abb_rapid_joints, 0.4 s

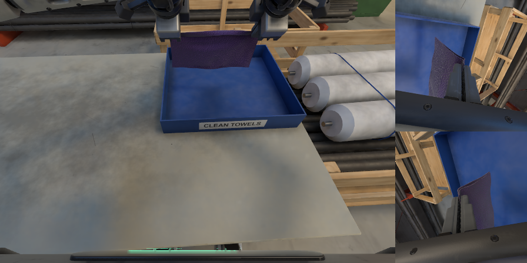R joints 115 36 -114 96 -110 58 -23, 605 -162 1030, 67 2 -74, -74 -2 -67, 3. L joints 100 22 -94 90 -120 76 -17, 598 64 1030, 66 2 -75, 75 2 66, 3. Torso joints 378. Base. Head 0 54. Camera 113 0 1241, 58 0 -81, 0 -100 0
T_ROB_R: MoveAbsJ [114.6,36.2,-113.9,95.5,-109.5,57.8,-23.3], vmax, fine, tool0;
T_ROB_R: g_MoveTo 2.5;
T_ROB_L: MoveAbsJ [100.4,22.5,-93.8,89.5,-119.8,75.9,-16.8], vmax, fine, tool0;
T_ROB_L: g_MoveTo 2.5;
Set_torso [378.0];
Set_base [0.0,0.0,0.0];
Set_head [0.0,54.3];

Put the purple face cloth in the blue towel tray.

T_ROB_R: MoveAbsJ [107.9,31.7,-115.1,81.6,-117.0,46.6,-25.2], vmax, fine, tool0;
T_ROB_R: g_MoveTo 1.6;
T_ROB_L: MoveAbsJ [96.1,15.5,-96.2,74.1,-128.5,65.9,-18.4], vmax, fine, tool0;
T_ROB_L: g_MoveTo 1.4;
